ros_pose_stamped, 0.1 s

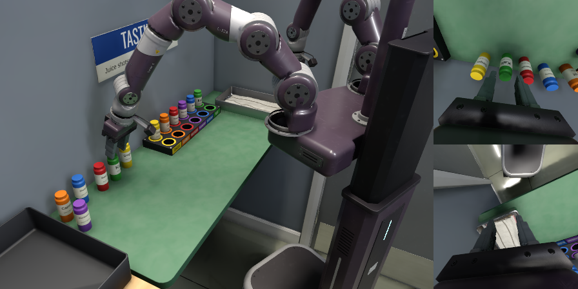R 361 -162 150, 0 0 -100, -17 98 0, 44. L 410 546 117, 31 14 -94, -42 91 0, 41. Base. Camera -466 854 706, 66 -52 -54, -61 -79 2
right_pose: {position: {x: 0.3610, y: -0.1623, z: 0.1498}, orientation: {x: 0.088, y: -0.996, z: 0.000, w: 0.001}}
right_gripper: {position: 0.0444}
left_pose: {position: {x: 0.4102, y: 0.5461, z: 0.1171}, orientation: {x: -0.212, y: 0.962, z: 0.038, w: 0.169}}
left_gripper: {position: 0.0412}
base: {forward: 0.0000, left: 0.0000, turn_left: 0.000}

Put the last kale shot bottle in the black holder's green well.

right_pose: {position: {x: 0.3611, y: -0.1624, z: 0.1498}, orientation: {x: 0.088, y: -0.996, z: 0.000, w: 0.000}}
left_pose: {position: {x: 0.4124, y: 0.5463, z: 0.1098}, orientation: {x: -0.211, y: 0.962, z: 0.038, w: 0.169}}
base: {forward: -0.0001, left: -0.0001, turn_left: 0.000}
